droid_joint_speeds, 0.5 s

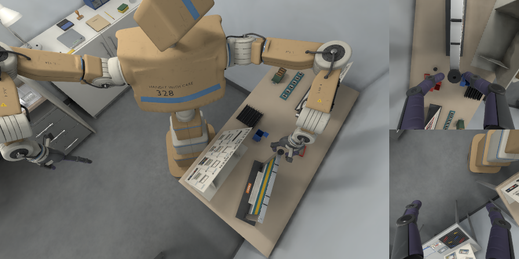R joints -15 133 7 106 -64 36 33, 317 -488 447, 0 0 -100, 0 100 0, 126, tips 0 -74 146, 0 74 147. L joints 120 51 -134 99 -67 15 -165, 384 413 319, 0 0 -100, -49 -87 0, 38, tips 0 28 146, 0 -27 146. Torso joints 645. Base. Camera 575 18 1149, -41 2 -91, 16 99 -5

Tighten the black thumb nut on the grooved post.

[0.00, 0.00, 0.00, 0.00, 0.00, 0.00, 0.00, 0.00, 0.000, 0.000, 0.000, 0.000, 0.000, 0.000, -0.11, 0.05, 0.21, -0.03, -0.16, -0.04, 1.37, 0.70, 0.000, 0.000, 0.000, 0.000, 0.000, 0.000, 0.000, 0.000, 0.000, 0.000]
